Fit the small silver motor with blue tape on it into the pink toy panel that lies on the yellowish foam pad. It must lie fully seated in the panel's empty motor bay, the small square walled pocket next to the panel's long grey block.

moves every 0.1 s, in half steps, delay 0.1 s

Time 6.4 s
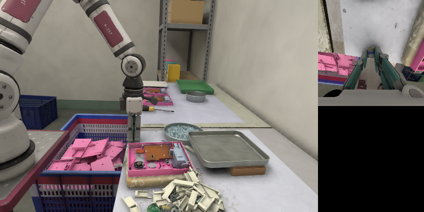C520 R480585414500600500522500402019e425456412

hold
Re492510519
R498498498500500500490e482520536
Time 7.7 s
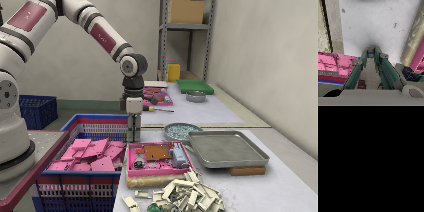C520 R480584414500600500522500402018e412474436

R500452498e479488494
R500448498e476494499
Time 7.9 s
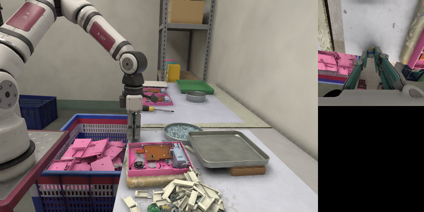C520 R480580414500600500522500402018e409472435

R500458500
R498470500
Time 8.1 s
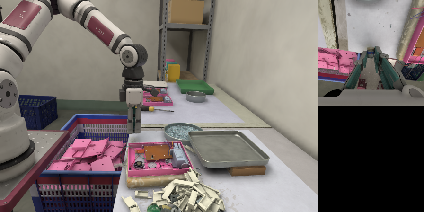C520 R480576414500600500522500402018e407472435

hold
hold
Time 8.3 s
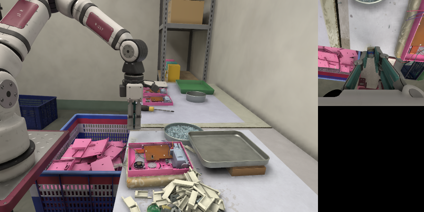C520 R480572414500600500522500402018e406471434

R500496498
hold
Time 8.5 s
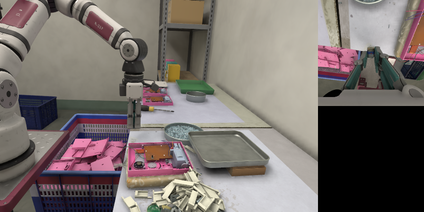C520 R480572414500600500522500402018e406471434

R500494496500494500500e501508506
R499492494500478500500e499514512
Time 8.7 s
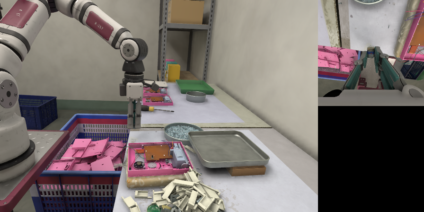C520 R480572414500600500523500403018e406471434

R503488490500456500500e502504504
R506482483502436500500e509494493
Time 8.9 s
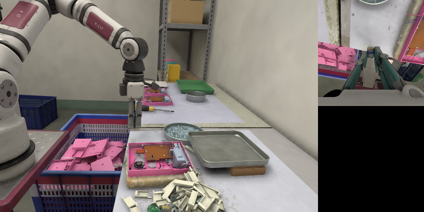C520 R481571413500600500539500408018e406472435

R512480477502422502500e515492490
R515480470500412502500e521496494
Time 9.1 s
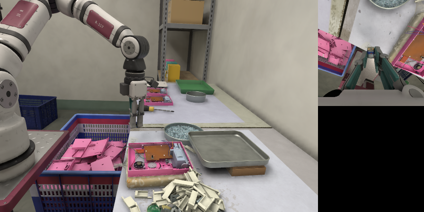C520 R482569410500600500564500423018e407471434

R516482464500404502500e525494491
R518484458502402502500e533476472
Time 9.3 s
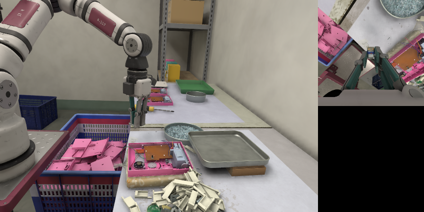C520 R484568407499600500587501451018e410470433

R521486456502402500500e537458450
R523486453502400500500e539444432
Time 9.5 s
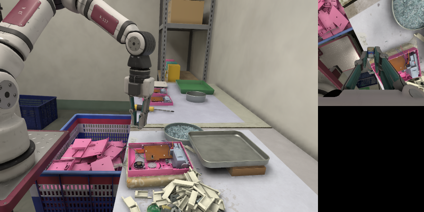C520 R486567403499600500597501476018e412469431

R523486451500400500500e542444423
R523488451500402500500e539454428
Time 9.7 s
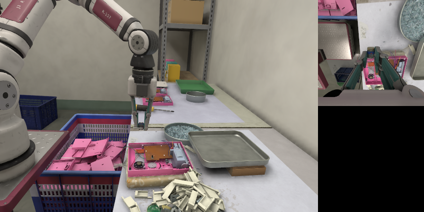C520 R489566397499600500597501523018e419460420

R525490451500400500500e539464432
R523492451500402502500e536472438
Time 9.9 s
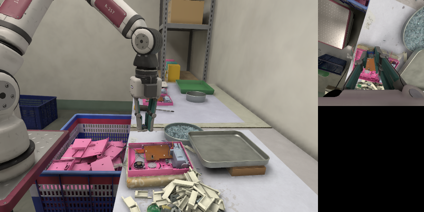C520 R492565391499600499582502557018e423455412

R525492449500400500500e536476438
R525494451502402500500e532482442
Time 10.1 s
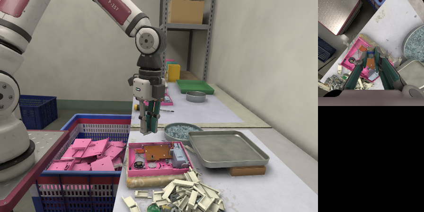C520 R495565386499600498555502584018e428453405

R523496451500402500500e531486447
R523498451500400500500e531488447
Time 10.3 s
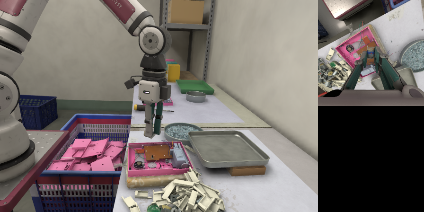C520 R498565382499600498529502596018e429452402

R523498453500404500500e527490451
R521498456500404498500e525494453
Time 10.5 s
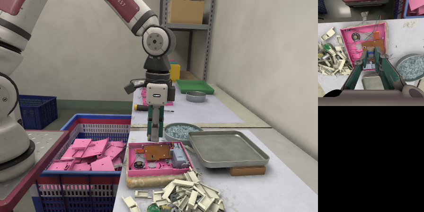C520 R500565377500600498493502600018e433450396

R520500458500400498500e523494453
R518502462500402500500e523496455
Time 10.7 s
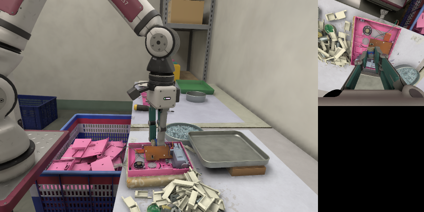C520 R504565370501600498448503585018e437449388

R517504466500402500500e522500459
R515506470502402498500e518500460
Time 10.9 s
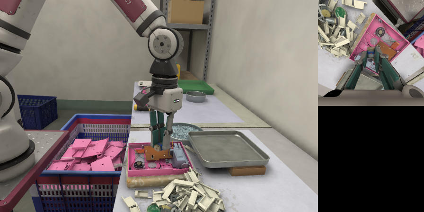C520 R506566367502600498421503561018e439449384

R512506477502406498500e516498462
R506506483500416498500e513498468
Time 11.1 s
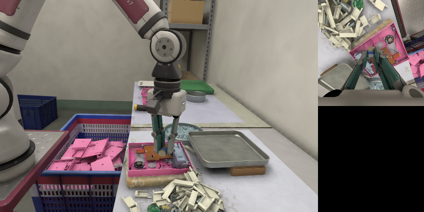C520 R507567364503600499404503529018e441449379

R503506490500430498500e510500477
R502504496500450500500
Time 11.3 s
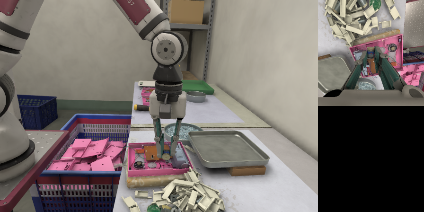C520 R508568363503600500400503501018e442449377

R500500498500468500500
hold
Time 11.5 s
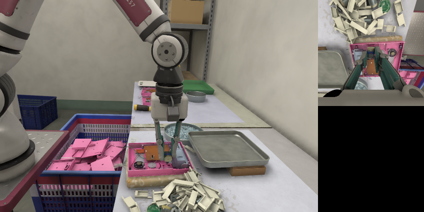C520 R508569363503600500400503491018e443449376

hold
hold
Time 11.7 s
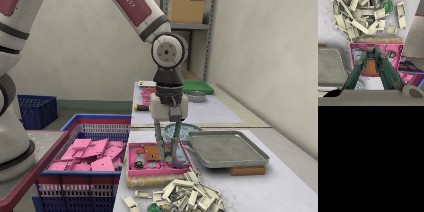C520 R508569363503600500401503487018e443449375

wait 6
R498496502
hold
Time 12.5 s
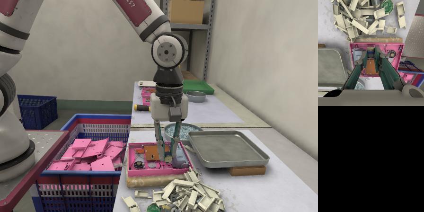C520 R508569363503600500401503487018e443449375

hold
hold
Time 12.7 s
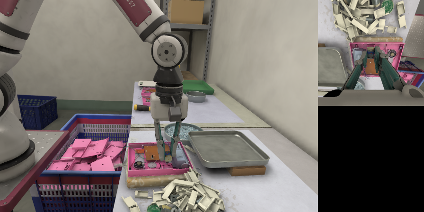C520 R508569363503600500401503487018e443449375

R498508504
R499520510
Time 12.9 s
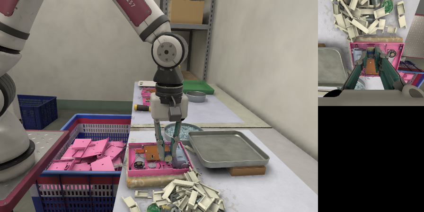C520 R508569363503600500401503487018e443449375

R497522508
R498516502
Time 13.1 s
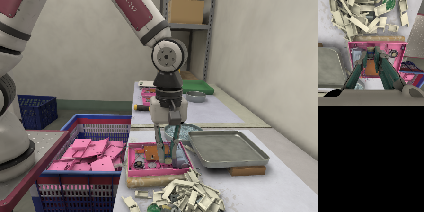C520 R508572364503600500401503487018e444450376

R498508498
hold
